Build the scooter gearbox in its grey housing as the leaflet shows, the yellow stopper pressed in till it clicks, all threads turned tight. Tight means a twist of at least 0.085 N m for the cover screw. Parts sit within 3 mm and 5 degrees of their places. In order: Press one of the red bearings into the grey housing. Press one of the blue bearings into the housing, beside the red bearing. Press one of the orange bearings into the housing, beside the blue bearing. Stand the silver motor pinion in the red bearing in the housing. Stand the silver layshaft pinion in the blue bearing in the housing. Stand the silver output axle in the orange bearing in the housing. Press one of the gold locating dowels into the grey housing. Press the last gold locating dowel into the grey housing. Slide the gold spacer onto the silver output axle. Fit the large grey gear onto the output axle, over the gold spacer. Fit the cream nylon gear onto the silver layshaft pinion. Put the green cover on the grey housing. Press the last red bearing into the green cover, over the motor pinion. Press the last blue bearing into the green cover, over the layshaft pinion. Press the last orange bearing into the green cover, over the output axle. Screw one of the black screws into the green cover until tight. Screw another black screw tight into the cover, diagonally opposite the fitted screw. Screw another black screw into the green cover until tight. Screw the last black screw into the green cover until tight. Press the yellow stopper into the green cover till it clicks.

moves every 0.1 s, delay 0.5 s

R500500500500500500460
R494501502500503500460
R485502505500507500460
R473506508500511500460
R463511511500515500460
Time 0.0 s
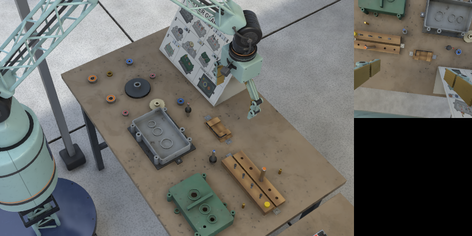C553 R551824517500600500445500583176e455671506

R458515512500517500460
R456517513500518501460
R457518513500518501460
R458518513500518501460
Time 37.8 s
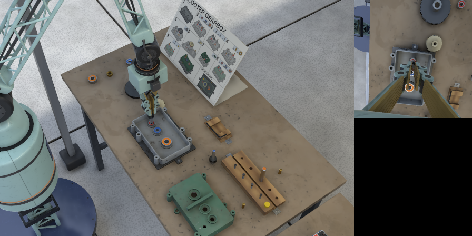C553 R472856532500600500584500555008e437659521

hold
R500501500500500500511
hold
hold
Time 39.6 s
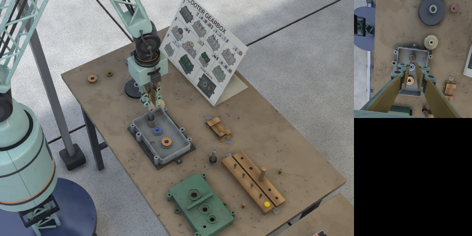C553 R475843530501600501584499555021e427652517

R543507468
R543507469
R543507469
R542508469
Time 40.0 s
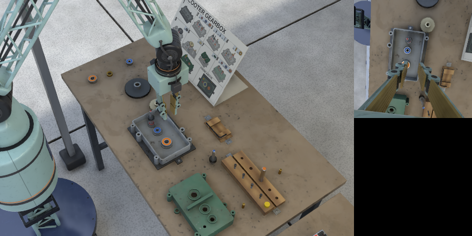C553 R493842517499600502584500555031e434655508

R542509468
R539511471
R534513475
R525515482
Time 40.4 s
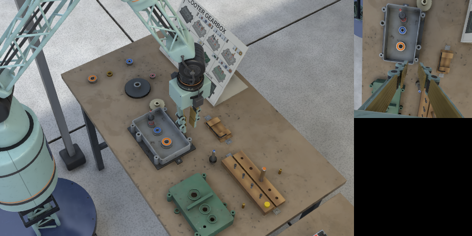C553 R510845504499600502584500555031e445662499

R514514490
R506510496
hold
hold
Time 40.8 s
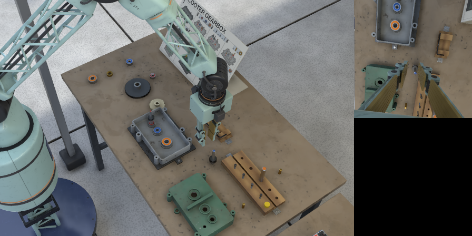C553 R527848491499600502584500555031e455670492

hold
R500509499
R501517499
R501522499
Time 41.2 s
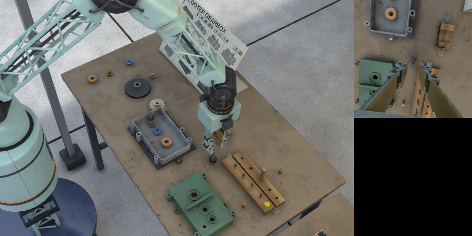C553 R533853488499600501584500555031e461676489

R500520500
R500515500
R500508500
R500503500
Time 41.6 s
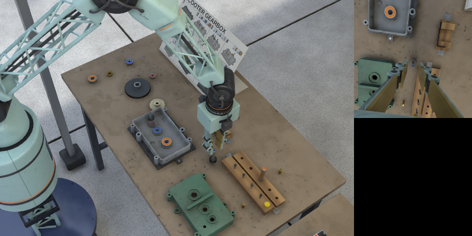C553 R533855487500600500584500555031e461676489

hold
hold
R500499500500500500469
hold
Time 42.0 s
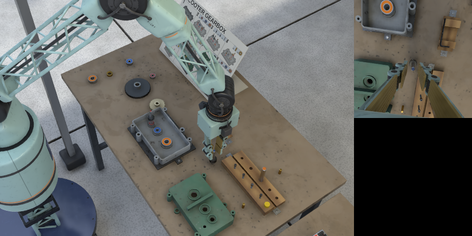C553 R533863487500600500584500555031e466681489

R500500500
hold
hold
hold
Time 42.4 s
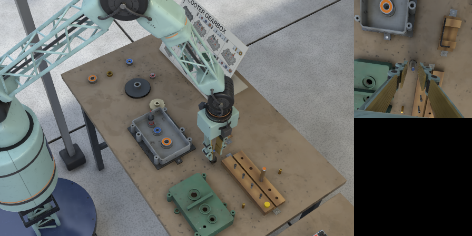C553 R533863487500600500584499555031e466681489

hold
hold
R499489500
R497477502
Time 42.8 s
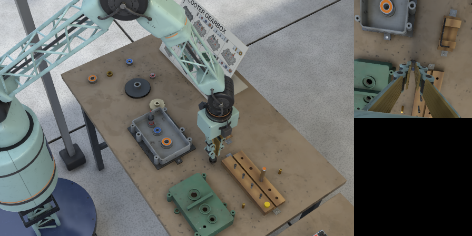C553 R533863487500600500584499555011e466681489

R487467509
R476466516
R464475523
R458487527
R456499529500499502500
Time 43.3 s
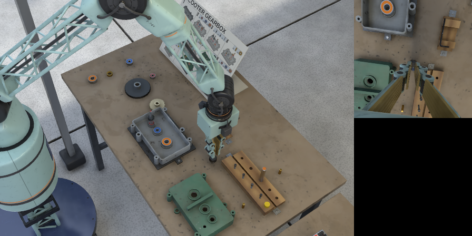C553 R533860487500600500584500555010e465680489

R454502530
R455502530
R454502529
R454502529
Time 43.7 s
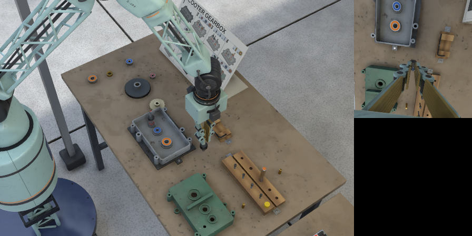C553 R521849495502600500584498555010e454669493

R455503528
R460504526
R465505522
R476506515
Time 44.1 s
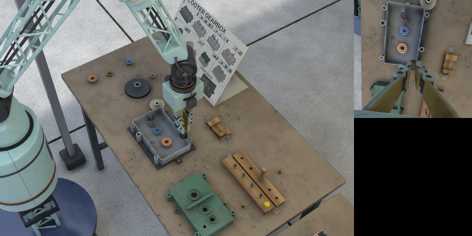C553 R502849507502600499583499555010e445662501

R486506509
hold
R499501501
hold
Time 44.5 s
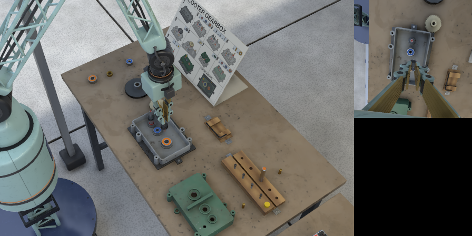C553 R484851519502600499583499556010e438658510

R500500500
R500501500
R500504500
R500507500
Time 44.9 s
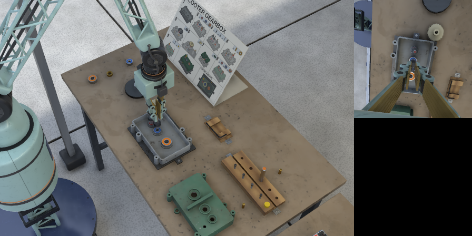C553 R479852522500600500583500556010e437658513

R500509500
R500508500
R500507500
R500507500
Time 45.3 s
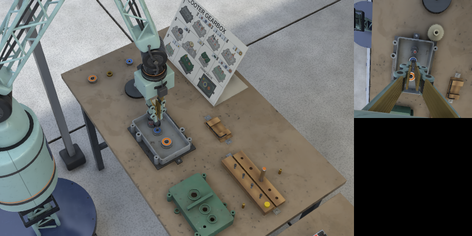C553 R479853522500600500583500555010e438658513

R500507500
R500506500
R500503500
hold
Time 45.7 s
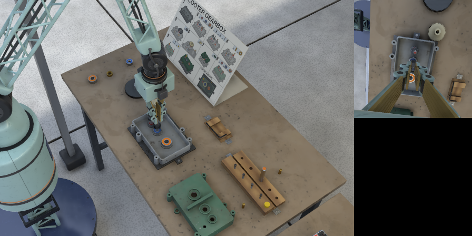C553 R479857522500600500583500555010e441660514

hold
R500502500500500500511
hold
hold
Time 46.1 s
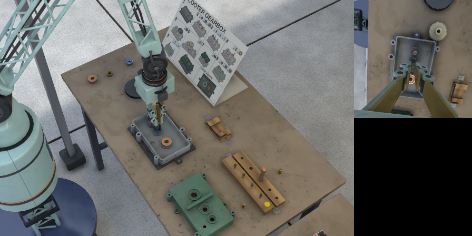C553 R479859522500600500583500556010e444662514

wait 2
R500499500
R500493500
R500483500
R500469500
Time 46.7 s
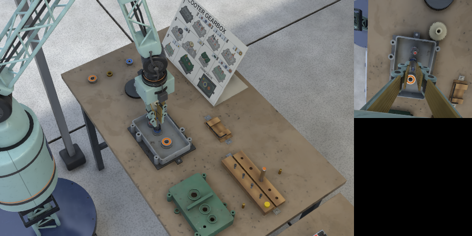C553 R479860522500600500583500556021e444663514

R501456499
R510455494499500500515
R525466486
R539483479
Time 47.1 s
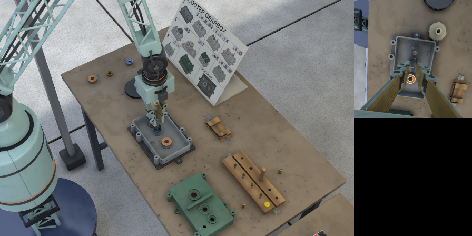C553 R479858522500600500583500556021e443662514

R546495475
R548503474
R549508473
R548508473
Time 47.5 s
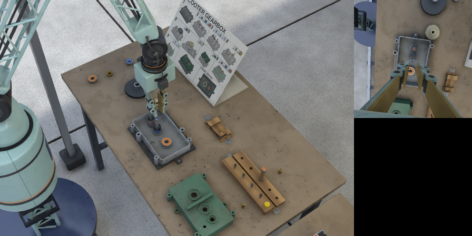C553 R481840521501600500583499556021e429652511

R548508473
R548508473
R548508473
R548508474
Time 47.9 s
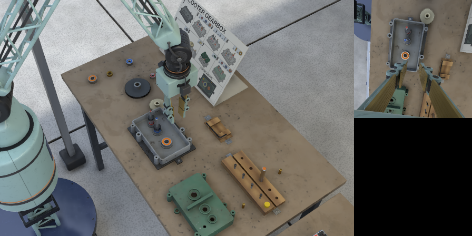C553 R500838510499600500583501556036e434655504

R548508474
R548508473
R549509473
R549509473
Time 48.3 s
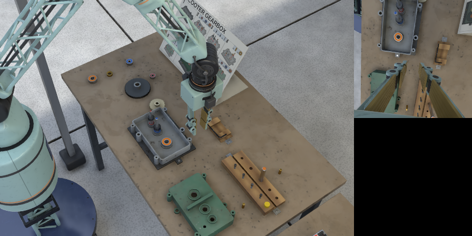C553 R520841499499600500583501556036e447663497

R548509474
R548508473
R548509474
R546509475
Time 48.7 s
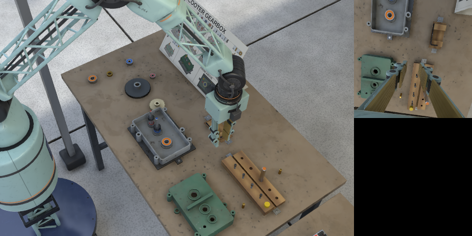C553 R540844488498600500583501556036e458673491

R541510477
R531510483
R520510489
R511507495
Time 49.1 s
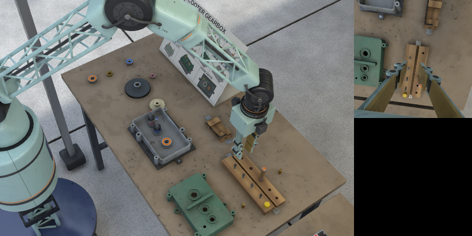C553 R561846477498600500583501556036e470686484

R504504498
hold
hold
hold
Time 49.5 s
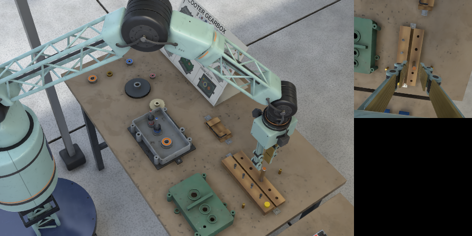C553 R575849469498600500583501556036e479698479

R500508500
R500517499
R500522499
R500521499
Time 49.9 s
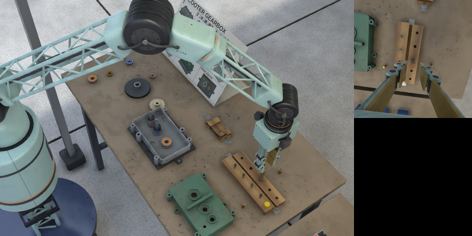C553 R577851467500600500583500556036e480701478

R500514500
R500508500
hold
R500501500
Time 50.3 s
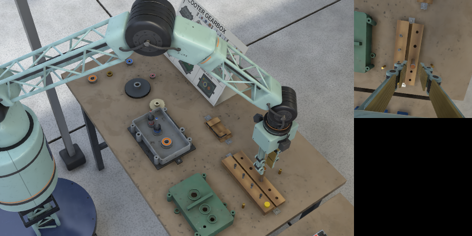C553 R577856467500600499583500556036e481702478

hold
R500500500500501500464
hold
hold
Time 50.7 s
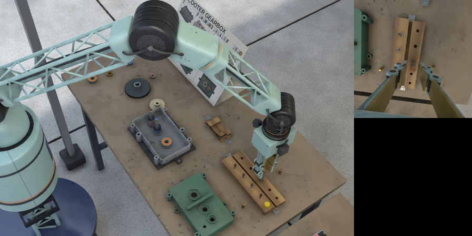C553 R577861467500600499583500556036e484706478

hold
hold
hold
hold
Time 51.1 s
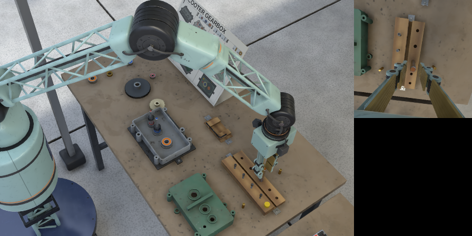C553 R577861467500600499584500555036e484706478

hold
R500489500
R499476501
R492463504
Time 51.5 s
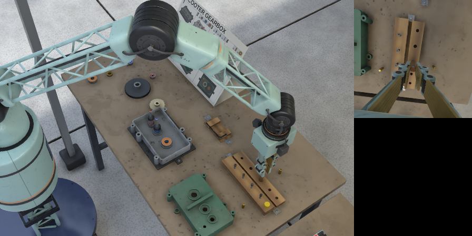C553 R577861467500600499584500555015e484706478

R484460507
R469472514
R456488520
R450500523
R449501523
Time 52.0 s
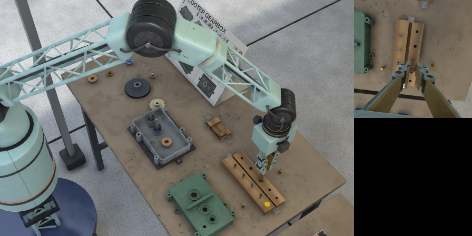C553 R577857467501600499584500555015e482703478

R450502523
R451503523501500503500
R451502523
R450502523
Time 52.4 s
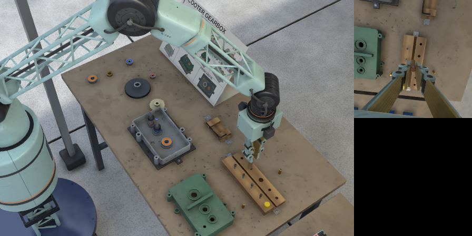C553 R565845473502600499584499555015e471688482

R450502523
R451502522
R451503523
R450503523
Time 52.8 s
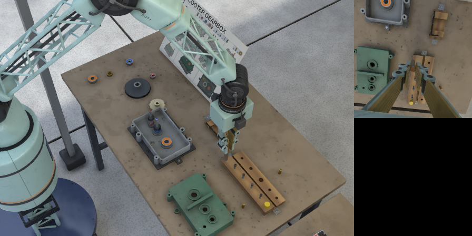C553 R541847484502600499584498555015e461676487

R450502523
R451503522
R455504521
R462505518
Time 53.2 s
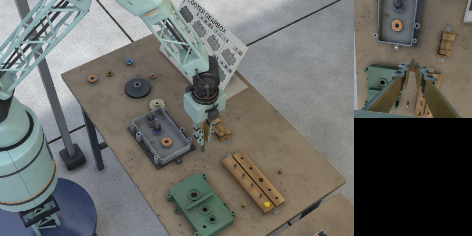C553 R520848493502600499584498555015e452667493

R474505512
R485505507
R494504503
hold
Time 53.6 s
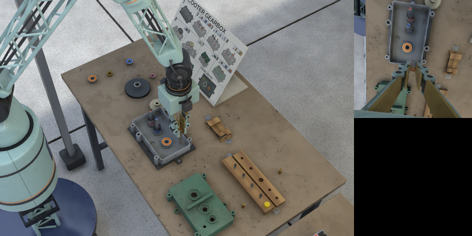C553 R499849503503600499584498555015e443660499

hold
hold
R501504500
R501508500
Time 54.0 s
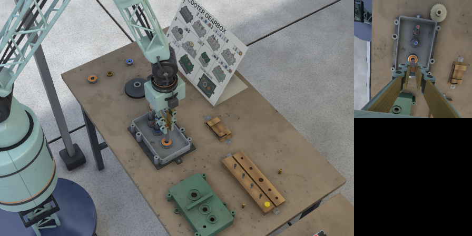C553 R488851508501600499584500555015e440659503

R500510500
R499509500
R500508500
R500508500
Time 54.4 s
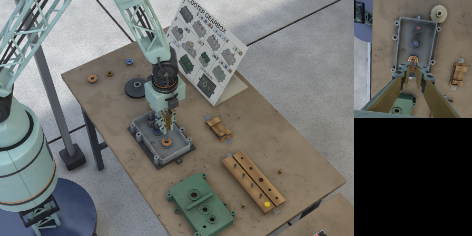C553 R488851508500600500584500555015e441659503

R500507500
R500506500
R500504500
hold
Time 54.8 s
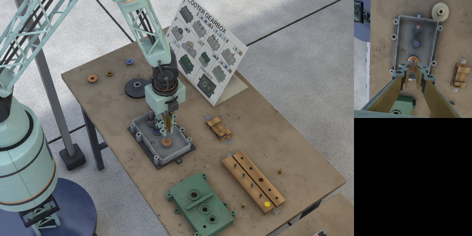C553 R488855508500600500584500555015e444661503

hold
R500501500500500500511
hold
hold
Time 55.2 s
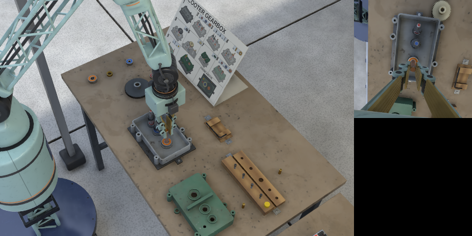C553 R488859508500600500584500555015e447664504

hold
R500494500
R500483500
R500469500
R501456500
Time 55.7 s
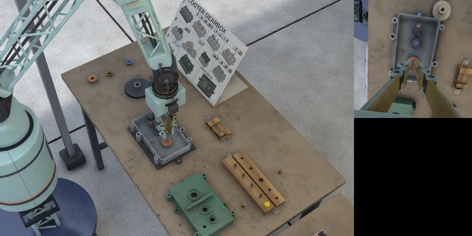C553 R488859508500600500584500555026e447664504

R508458492500500500504
R521471479
R533491468
R538505464
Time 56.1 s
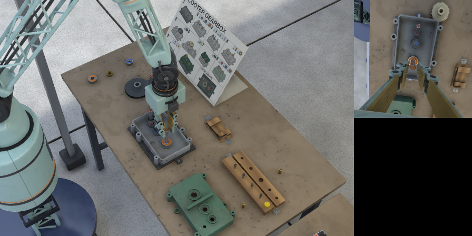C553 R488854508500600500584500555026e445662503

R538514463
R539518463
R538518464
R538517464499500499500
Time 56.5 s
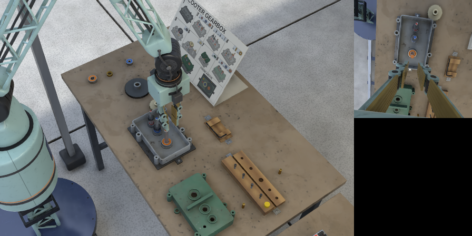C553 R494839502501600500584499555030e433653500

R538518463
R538518463
R537518464
R537518463
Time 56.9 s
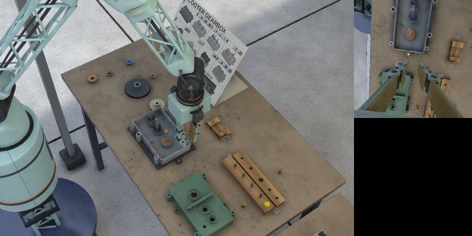C553 R510845487499600501584500555030e444661490

R538518463
R538518463
R538518464
R537518464
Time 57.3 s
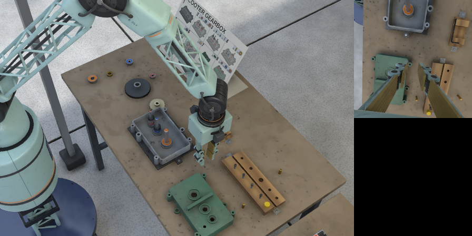C553 R524851474498600501584501555030e456671481

R536518465
R532518469
R524516477
R515513485
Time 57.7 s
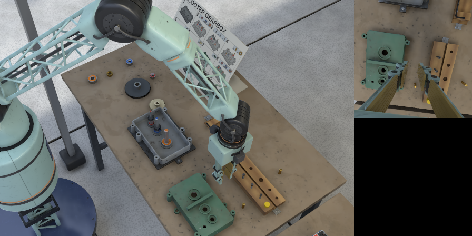C553 R540858459498600501584501555030e466683471

R507508493
hold
R500501500
hold
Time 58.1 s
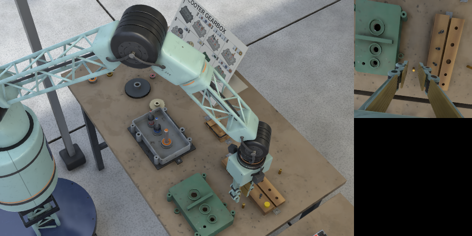C553 R556866443498600501584501555030e475697462

hold
R500507500500500500492
R500514500
R501518500
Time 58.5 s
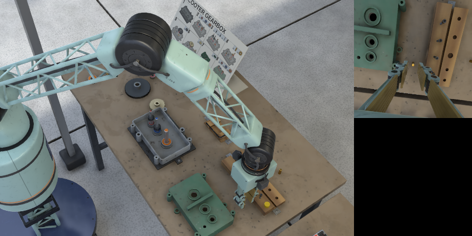C553 R559868441499600500584500555030e478701460

R500515500
R500510500500500499500
R500506500
hold
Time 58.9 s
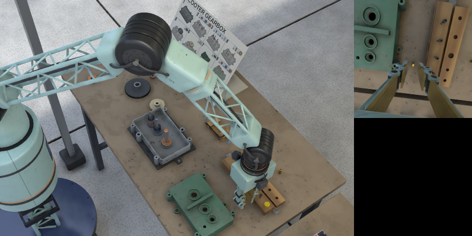C553 R559870441500600500584500555030e478701460

hold
R500500500500500500478
hold
hold
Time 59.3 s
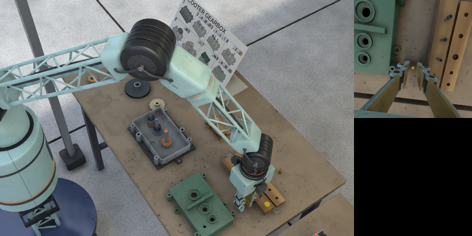C553 R559876441500600500584500555022e480705460

hold
hold
hold
hold
hold
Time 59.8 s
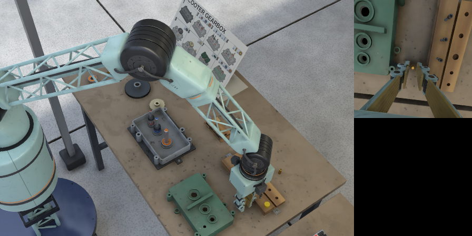C553 R559876441500600500584500555016e480706460

R499488501
R497476505
R487472519
R476478535
R470486544
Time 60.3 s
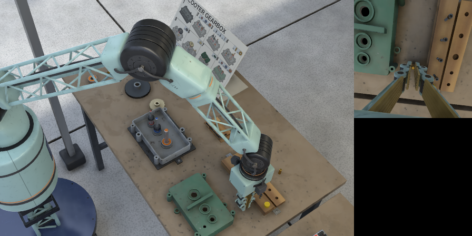C553 R559876441500600500584500555008e480706460

R468490546
R468495546
R467495547
R468494547
